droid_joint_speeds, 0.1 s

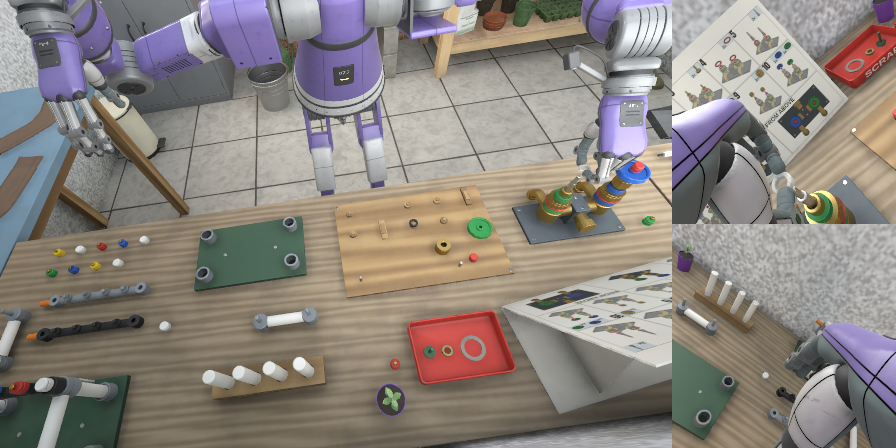R joints 5 70 77 124 91 -111 15, 295 -437 317, 0 0 -100, 100 0 0, 96, tips 15 -12 123, 21 106 124, 4 106 125, -13 107 122. L joints 131 92 -103 115 82 -57 15, 457 388 166, 1 0 -100, -98 18 -1, 7, tips 18 -31 107, 18 -61 108, 6 -45 62, -10 -43 55. Torso joints 441. Base. Camera 791 -78 663, -53 -1 -85, 14 99 -9

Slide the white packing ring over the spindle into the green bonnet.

[0.00, 0.00, 0.00, 0.00, 0.00, 0.00, 0.00, 0.00, 0.000, 0.000, 0.000, 0.000, 0.000, 0.000, 0.000, 0.000, 0.000, 0.000, 0.000, 0.000, -0.13, 0.01, -0.08, 0.00, -0.10, 0.20, 0.03, 1.00, 0.000, 0.000, 0.000, 0.000, 0.000, 0.000, 0.000, 0.000, 0.000, 0.000, 0.000, 0.000, 0.000, 0.000, 0.000, 0.00]
